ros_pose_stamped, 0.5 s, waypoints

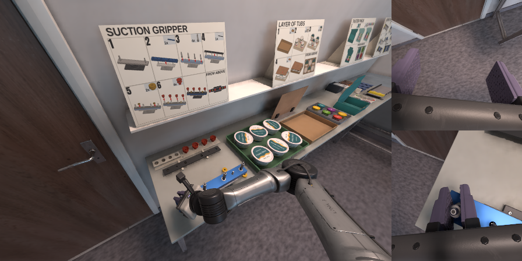R 449 -61 101, 60 44 -67, 59 -80 0, 13. L 294 457 370, 62 -4 -79, -34 -91 -22, 94. Base. Head -24 42. Camera 237 -34 640, 68 -30 -67, -41 -91 0
right_pose: {position: {x: 0.4492, y: -0.0607, z: 0.1010}, orientation: {x: -0.868, y: -0.287, z: -0.384, w: 0.125}}
right_gripper: {position: 0.0131}
left_pose: {position: {x: 0.2936, y: 0.4568, z: 0.3701}, orientation: {x: -0.923, y: 0.201, z: -0.324, w: 0.048}}
left_gripper: {position: 0.0940}
base: {forward: 0.0000, left: 0.0000, turn_left: 0.000}
head: {pan: -0.418, tilt: 0.729}

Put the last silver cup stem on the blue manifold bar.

right_pose: {position: {x: 0.4491, y: -0.0608, z: 0.1010}, orientation: {x: -0.869, y: -0.287, z: -0.384, w: 0.124}}
right_gripper: {position: 0.0261}
left_pose: {position: {x: 0.2937, y: 0.4566, z: 0.3696}, orientation: {x: -0.923, y: 0.201, z: -0.324, w: 0.047}}
base: {forward: 0.0001, left: 0.0002, turn_left: -0.001}
head: {pan: -0.416, tilt: 0.730}
